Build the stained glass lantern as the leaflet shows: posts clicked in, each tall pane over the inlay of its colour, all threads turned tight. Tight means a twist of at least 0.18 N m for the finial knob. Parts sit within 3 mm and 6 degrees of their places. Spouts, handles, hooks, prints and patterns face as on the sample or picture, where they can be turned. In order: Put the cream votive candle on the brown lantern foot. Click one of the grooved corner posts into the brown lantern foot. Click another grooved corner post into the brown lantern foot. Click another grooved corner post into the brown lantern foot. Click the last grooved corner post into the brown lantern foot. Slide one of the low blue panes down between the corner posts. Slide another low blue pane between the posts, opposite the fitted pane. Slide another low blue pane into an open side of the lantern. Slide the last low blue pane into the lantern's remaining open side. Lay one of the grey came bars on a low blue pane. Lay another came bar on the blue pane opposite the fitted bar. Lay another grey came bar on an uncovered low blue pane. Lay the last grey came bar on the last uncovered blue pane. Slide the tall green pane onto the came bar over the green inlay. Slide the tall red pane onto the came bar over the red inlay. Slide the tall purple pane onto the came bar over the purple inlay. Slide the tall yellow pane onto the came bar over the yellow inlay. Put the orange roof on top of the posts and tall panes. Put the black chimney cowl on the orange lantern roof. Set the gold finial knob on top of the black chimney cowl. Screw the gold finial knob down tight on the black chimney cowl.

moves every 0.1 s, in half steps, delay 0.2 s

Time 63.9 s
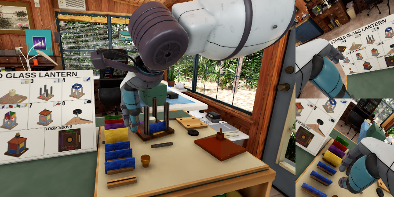C515 R488545347498600508473492596013t521541653i533575655m509575654e610469342 L409491314500600499557499418119t522514652i530370654m506370654e378490202

R490546481e460510510
R498528492500502500500
hold
hold
hold
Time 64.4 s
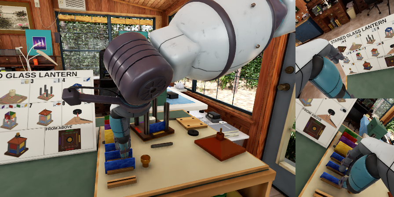C515 R484557340498600507478493597013t521541653i533575655m509575654e595470346 L409491315500600499557499418119t522514652i530370654m506370654e378490202

R500510500
R500522500
R500530500
R498530501t500502500i500498500m500498500
R498524501t500505500i500495500m500495500
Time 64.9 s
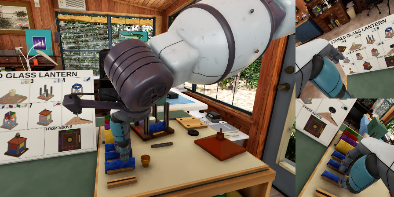C515 R484559340498600507478493597013t521541653i533575655m509575654e594470346 L409491314500600499557499418119t522514652i530370654m506370654e378490202

R500518500t500505500
Rt500505500i500495500m500495500
Rt500504500i500495500m500495500
Rt500504500i500495500m500495500
Rt500502499i500499499m500499499
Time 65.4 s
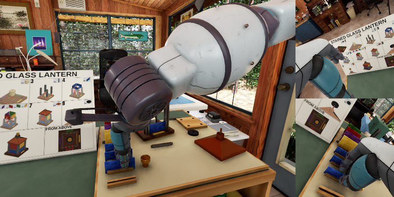C515 R484565340498600507478493597003t521546653i534570655m509569655e592473347 L409491314500600499557499418119t522514652i530370654m506370654e378490202

Rt501509496i499497498m499497497
Rt502516494i498495497m499494496
R500498500t502517494i498493497m499493496
R500482500
R501460502t502515495
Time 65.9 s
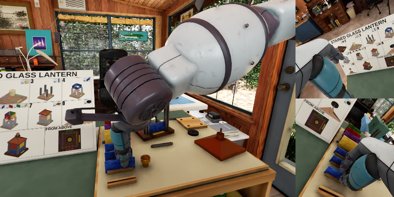C515 R484565340498600507478493597000t521549652i533567654m509568654e592473347 L409491314500600499557499418119t522514652i530370654m506370654e378490202

R502438508500498500500e529478487
R504422516500496500500e540480486
R508416532498494501500e552484482
R511420551498492501500e561488482
R515430567500492500500e561500486
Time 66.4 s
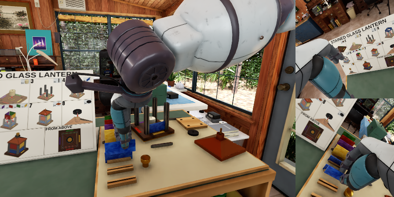C515 R484550342498600507476493597000t521549652i533567654m509568654e598469345 L409491314500600499557499418119t522514652i530370654m506370654e378490202

R518440578500492500500e555508489
R520452586500492500500e552514491
R520460591500492500500e545518495
R521466593500492500500e538520496
R520470595501492502500e532520497
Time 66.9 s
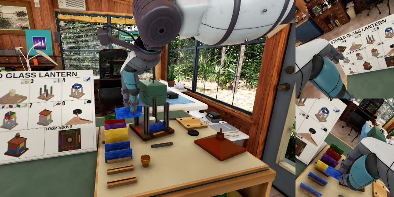C515 R489533362498600506468494595000t521549652i533567654m509568654e613469341 L409491314500600499557499418119t522514652i530370654m506370654e378490202

R521474597503492501500e527520500
R521476597503492501500e521518501
R523480596501492502500e514518502
R522486594500492500500e508514503
R521496593500492500500e505520506
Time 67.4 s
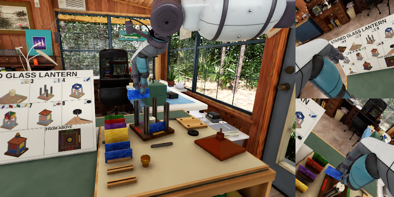C515 R495525388497600506461494592000t521549652i533567654m509568654e621474340 L409491314500600499557499418119t522514652i530370654m506370654e378490202

R519512585503494501500
R513530559503496501500
R507538530
R503524510
R500508500
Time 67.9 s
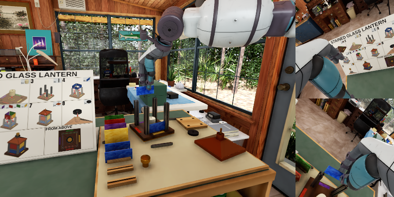C515 R500528409497600505456494589000t521549652i533568654m509568654e622479342 L409491315500600499557499418119t522514652i530370654m506370654e378490202

hold
hold
R501504497504496503500
R502506495505492504500
R503508496
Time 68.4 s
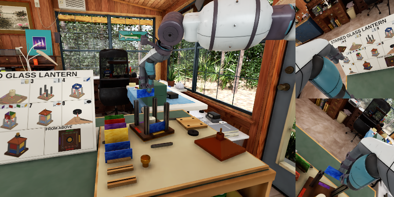C515 R500530409497600506456493589000t521549652i533567654m509568654e622480342 L409491314500600499557499418119t522514652i530370654m506370654e378490202

R500506500
R499510503
R498512505
R499512503
R502510499
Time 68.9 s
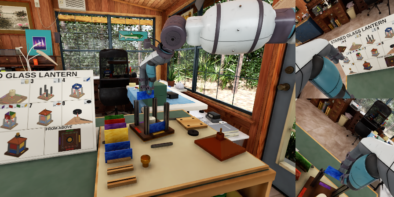C515 R500533409495600508453491588000t521549652i533567654m509568654e624482342 L409491314500600499557499418119t522514652i530370654m506370654e378490202

R502506499
hold
hold
R499520498t501514495
R500542500
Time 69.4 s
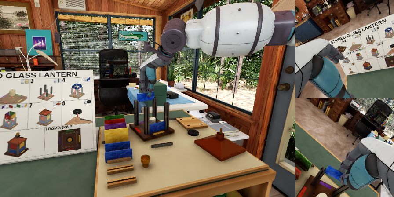C515 R500535409495600508453491588000t521549652i533567654m509568654e624482342 L409491314500600499557499418119t522514652i530370654m506370654e378490202

R501556502497500499500
R498558501
R498558501497500499500e496522509
R500558500e496524509
R500556500497500499500e495518507
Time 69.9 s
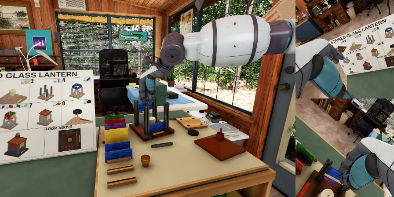C515 R500547409495600506453492588000t521549652i533567654m509568654e624485343 L409491315500600499557499418119t522514652i530370654m506370654e378490202

R500548500e497518506
R500536500499500498500
R500526500499500498500t501511496i499495498m500495498
R500512500t500504499i500498499m500498499
Rt500499500i500501500m500501500
